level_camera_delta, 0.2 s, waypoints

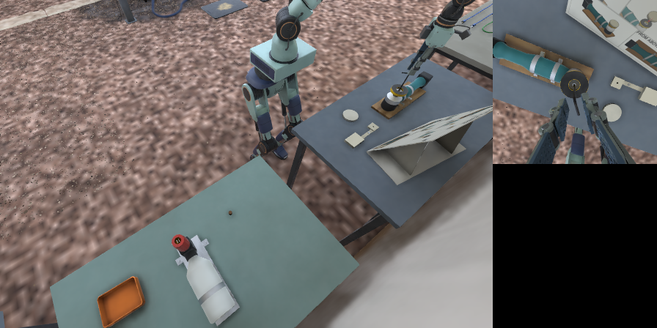R 712 626 859, -1 100 0, -29 0 -96, 26. Base. Camera 1690, -2 86 52, 100 2 0

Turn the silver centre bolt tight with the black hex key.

R498494496500452500500
